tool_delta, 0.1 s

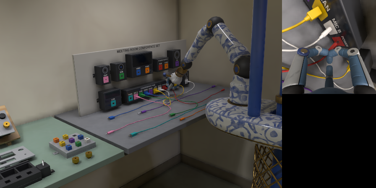R 171 478 1877, -42 76 49, 42 -32 85, 0, tips 0 -9 133, 5 3 130, -8 6 134. Base. Camera 526, -1 26 97, 100 5 0

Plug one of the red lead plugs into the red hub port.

R500502503500500500499t500511492i491495493m514490488 B500500500
